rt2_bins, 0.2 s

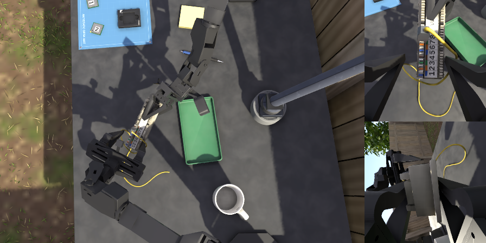R 353 51 950, 67 70 -25, -17 -18 -97, 26. L 398 112 943, -32 -64 -70, -89 46 -1, 62. Camera 258 243 1836, 0 -20 -98, -100 0 0

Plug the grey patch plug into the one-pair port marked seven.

0 128 128 128 128 128 128 193 128 129 127 127 128 129 15
